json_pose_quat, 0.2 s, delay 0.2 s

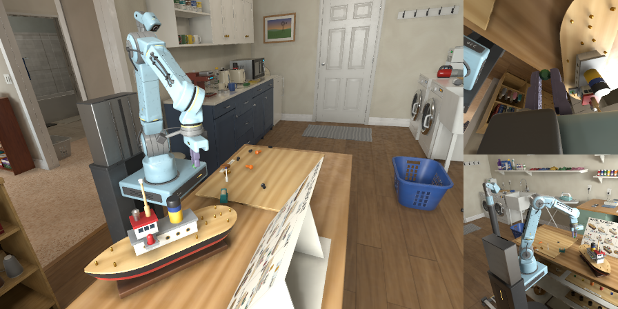R 412 -221 1068, -1 -4 -100, 79 -61 1, 13. Base. Camera 840 -836 1390, -40 83 -39, 91 41 -6
{"arm": {"position": [0.412, -0.221, 1.068], "rotation": [0.013, 0.898, 0.440, -0.014], "gripper": 0.013}, "base": [0.000, 0.000, 0.000]}

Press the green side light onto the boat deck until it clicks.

{"arm": {"position": [0.387, -0.291, 1.095], "rotation": [-0.043, 0.918, 0.376, 0.117], "gripper": 0.000}}
